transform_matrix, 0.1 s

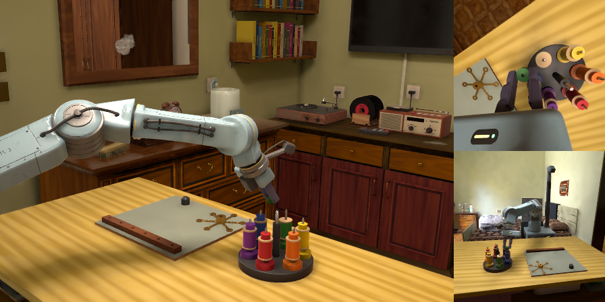R 795 -306 139, 52 -17 -84, -28 -96 2, 20. Base. Camera -83 -967 527, 71 66 -25, 68 -73 1
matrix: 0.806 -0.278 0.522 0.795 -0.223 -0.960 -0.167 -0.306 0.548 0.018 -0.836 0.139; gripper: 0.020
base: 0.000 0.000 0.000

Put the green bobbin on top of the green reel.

matrix: 0.801 -0.298 0.520 0.790 -0.236 -0.954 -0.184 -0.331 0.551 0.025 -0.834 0.143; gripper: 0.016
